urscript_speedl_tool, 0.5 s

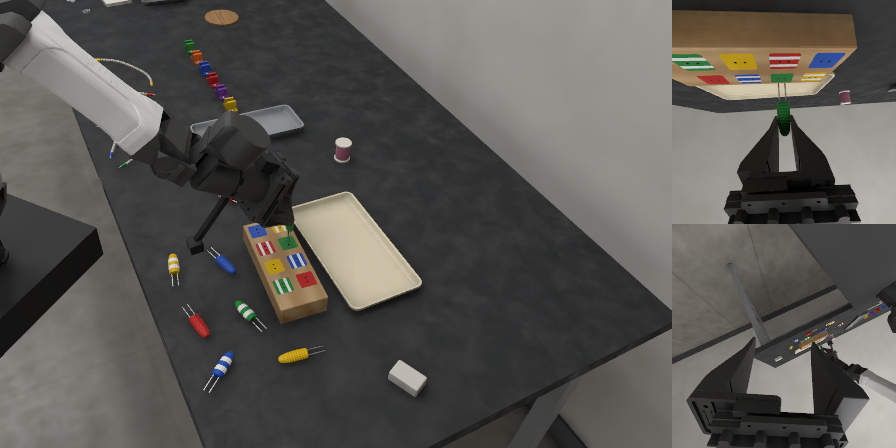R -458 651 201, 46 69 56, -28 -49 83, 75. L -30 681 721, 70 57 42, -52 1 85, 17. Camera 780, 5 69 72, 100 -8 0

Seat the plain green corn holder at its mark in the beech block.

speedl(in_tool([0.000, 0.000, 0.000, 0.00, 0.00, 0.00]), a=5) # right
rq_move(0) # right
speedl(in_tool([0.020, 0.001, 0.011, -0.01, 0.04, 0.02]), a=5) # left
rq_move(211) # left
